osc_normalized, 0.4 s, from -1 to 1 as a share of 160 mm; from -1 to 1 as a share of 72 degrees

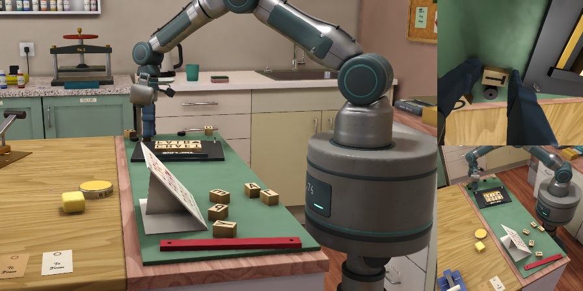R 538 -426 40, 6 18 -98, 28 94 19, 48. Base. Camera 817 1267 429, -28 -93 -24, -96 29 0

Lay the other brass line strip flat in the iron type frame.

[-0.001, 0.003, 0.001, 0.000, 0.000, 0.000, 0.24, 0.000, 0.000, 0.000]
